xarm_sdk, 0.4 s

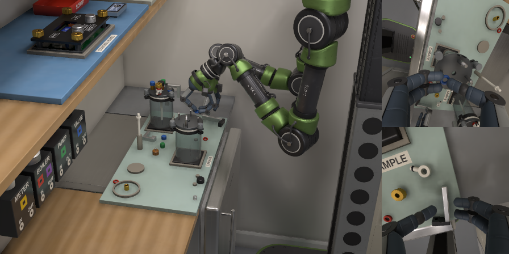R 463 -206 50, 0 0 -100, -20 -98 0, 28, tips 0 -23 129, 12 22 130, -12 22 130. L 457 101 212, 15 3 -99, 97 21 15, 5, tips 0 11 129, 12 -11 130, -12 -12 130. Base. Camera 124 1795 1117, 18 -85 -49, -98 -21 0
right.set_servo_cartesian([462.8, -205.7, 50.3, -180.0, -0.2, -11.6])
right.set_gripper_position(189)
right.move_thumb(0.0, -23.2, 129.4)
right.move_index(11.5, 22.1, 130.2)
right.move_middle(-11.5, 21.6, 130.4)
left.set_servo_cartesian([456.7, 101.2, 211.7, 171.4, 0.3, 102.0])
left.set_gripper_position(36)
left.move_thumb(0.0, 10.8, 128.6)
left.move_index(11.5, -11.4, 130.0)
left.move_middle(-11.5, -11.8, 130.0)
base.move(0.0, 0.0, 0.0)

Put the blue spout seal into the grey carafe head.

right.set_servo_cartesian([462.5, -205.4, 50.4, -180.0, -0.2, -11.6])
right.move_thumb(0.0, -23.3, 129.3)
right.move_index(11.5, 22.2, 130.2)
right.move_middle(-11.5, 21.7, 130.3)
left.set_servo_cartesian([455.7, 98.0, 199.1, 171.4, 0.2, 102.0])
left.set_gripper_position(14)
left.move_thumb(0.0, 8.8, 127.3)
left.move_index(11.5, -10.2, 129.2)
left.move_middle(-11.5, -10.6, 129.3)
base.move(-0.1, 0.1, 0.0)
